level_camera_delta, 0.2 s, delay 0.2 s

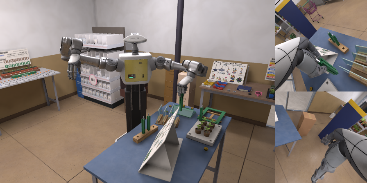R -436 369 1262, 0 100 0, -10 0 -99, 104, tips 9 -10 133, 25 112 135, 6 113 135, -11 113 131. L 321 546 1283, 0 100 0, 83 0 56, 6, tips 16 -35 134, 17 -66 135, 7 -48 68, -11 -47 60. Base. Camera 851, -1 37 93, 100 2 0

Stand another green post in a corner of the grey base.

R500500500t500500500m500500500 L624506495500484500494t498491498i501509497m500500500r500500500 B500500500
